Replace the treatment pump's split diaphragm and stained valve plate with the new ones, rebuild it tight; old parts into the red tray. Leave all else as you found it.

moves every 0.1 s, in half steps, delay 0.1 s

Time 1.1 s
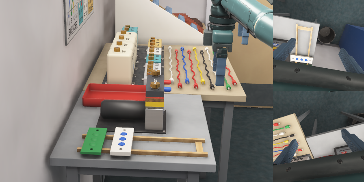C521 R594596631500600500490500401110e660532665 L555595529500600500489500401110e581558460

hold
B502498500
B509494501
B518487503
B527481505
B534475505
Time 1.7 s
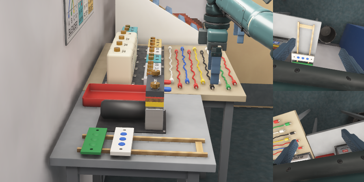C521 R589595634500600500490501400110e656532668 L550595532500600500490500401110e578558463

B539471506
B543468507
B546467507
B547466507
B546467507
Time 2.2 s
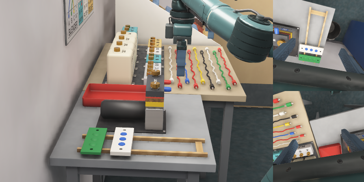C521 R565596651500600500493500400110e633532685 L529595548500600500492500400110e560558479

B543469507
B538473506
B532477505
B525482504
B516488503
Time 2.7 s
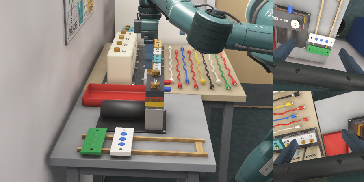C521 R543596666501600500495500400110e609532702 L509595562500600500495500400110e541558494

B507494501
hold
hold
hold
hold
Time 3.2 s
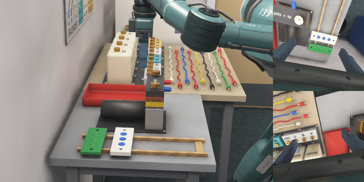C521 R540596668500600500496500400110e604532706 L507595564500600500495500400110e537558497

hold
hold
E502504
E509521
E519544
E525560
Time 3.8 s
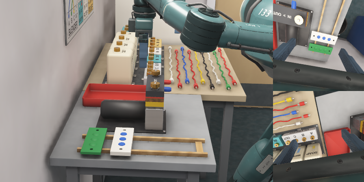C521 R540596668500600500496500400110e604532706 L507595564500600500495500400110e537558497

E523555
hold
hold
hold
hold
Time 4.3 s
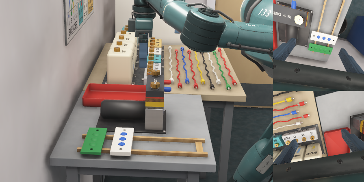C521 R540596668500600500496500400110e604532706 L507595564500600500495500400110e537558497

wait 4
R500500502500502500500
R500500504500506500500
R502500506498512500500
R502498508496518502500
R503498512496524502500
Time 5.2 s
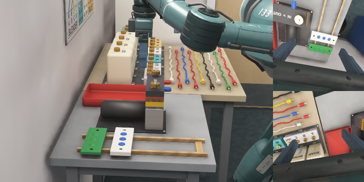C521 R540596669500600499489499401110e605532706 L507595564500600500495500400110e537558497

R505500514496528502500
R505500514496532500500
R507500516494536500500
R507502518492542500500
R507504518492546500500
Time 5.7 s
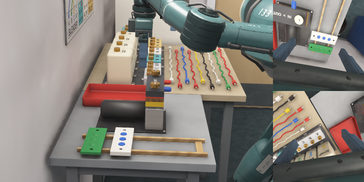C521 R541595673498600495460494409110e609536709 L507595564500600500495500400110e537558497

R507504516490548500500e521532515
R507504514488552499500e521534515
R505508512486554497500e519534513
R504510510486556495500e517536513
R504512506486558493500e517540515
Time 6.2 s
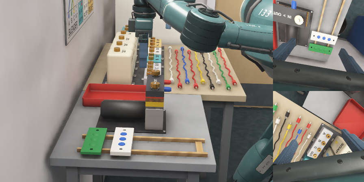C521 R543597677494599485421487440110e615544713 L507595564500600500495500400110e537558497

R502512502484560493500e511544513
R502514498482560491500e509546512
R500514494479562487500e505550512
R495516488479562485500e496550510
R493516484479560483500e492550508
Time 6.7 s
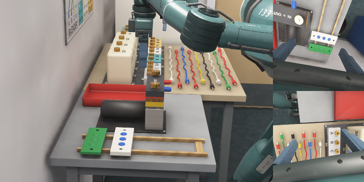C521 R543601676491596473401490495110e618556716 L507595564500600500495500400110e537558497

R493516478481558479500e484548507
R489514473481556477500e476548507
R486514467481556475500e474546503
R486510463483554473500e468544504
R486508459485552473500e462540500
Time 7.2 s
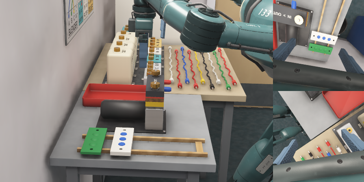C521 R540605669493591460413514547110e613570718 L507595564500600500495500400110e537558497

R484506455487550471500e458532498
R482504451490548468500e452526496
R482500451494546468500e446518493
R484498451497546470500e449516490
R486496451499544470500e451510490
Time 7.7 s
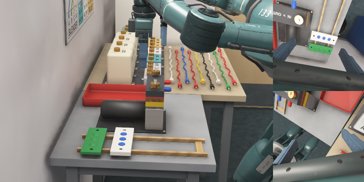C521 R536606656498589454450539577110e601578717 L507595564500600500495500400110e537558497

R488494451503542470500e445502487
R488492451505542472500e443496483
R490492452509542474500e449490484
R492492456511540473500e449484482
R492490460513540477500e453480482
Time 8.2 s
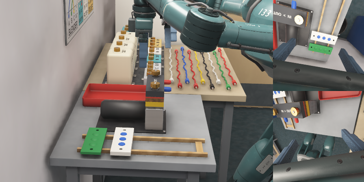C521 R532604643504591458495542591110e586578713 L507595564500600500495500400110e537558497

R492490464515540479500e453472480
R494490468517540483500e457472478
R495490472519538485500e461470478 Le500496500
R497492474519538487500e465464478
R497492478518538491500e471466479
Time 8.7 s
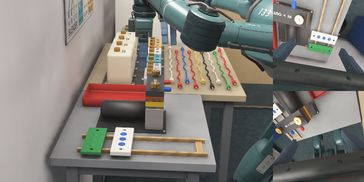C521 R531601634507595471535525590110e573571707 L507595564500600500495500400110e537557497

R495490482518536493500e473468479
R495490486518534495500e475462477
R496492490518532497500e481466481
R498492492516530499500e483470481
R498494494514528499500e487470483
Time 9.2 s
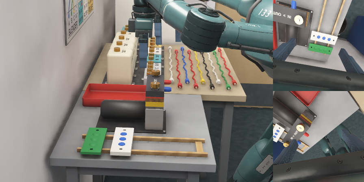C521 R530599630504599486564508576110e566561701 L507595564500600500495500400110e537558497

R498494496514526499500
R496492496512522501500e491474486
R496494498510518502500e493476488
R498496498508516502500
R498496500506514502500
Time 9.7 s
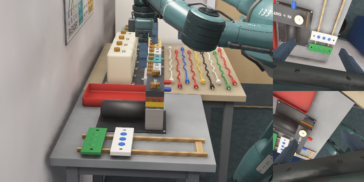C521 R529597629501600497579501561110e563554697 L507595564500600500495500400110e537557497

R500496500504508502500
R500498500502504502500
hold
hold
R512510509500500500460e512498509 L506508510500502500460
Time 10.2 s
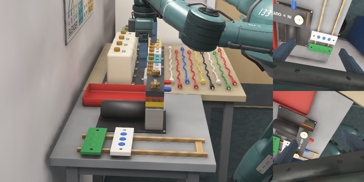C521 R529597629500600500583500556110e563552696 L507595564500600500495500400110e537557497

R527520521500500500460 L515518521500506500460
R546532536500500500460 L526530537500510500460
R560542547500500500460 L535538550500512500460
R567548553500500500460 L537542554500514500460
R565546551500500498461 L537540552500512500462
